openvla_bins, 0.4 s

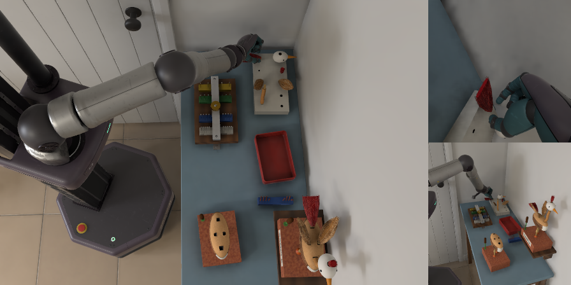R 156 -314 1486, 66 23 71, -1 -95 32, 12, tips 15 28 124, 15 66 125, 7 43 74, -10 41 66, -22 39 59. Base. Camera 2178, 0 -31 -95

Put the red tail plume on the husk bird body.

132 131 136 127 127 127 18 128 131 128 128 125 127 128 128 128 128 128 128 129 128 127 128 128 128
